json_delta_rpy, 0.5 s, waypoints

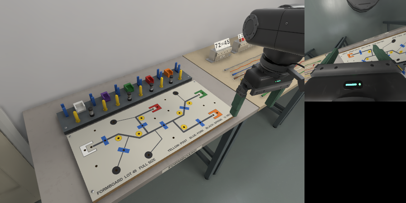R 482 -153 229, 0 0 -100, 0 100 0, 110. Base. Camera 225 230 591, 68 -24 -69, -31 -95 2

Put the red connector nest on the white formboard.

{"arm": {"position": {"x": 0.4, "y": 0.0, "z": -0.2}, "rotation": {"roll": 0.0, "pitch": -0.1, "yaw": 0.0}}, "base": {"forward": 118.2, "left": -58.4, "turn_left": 8.9}}
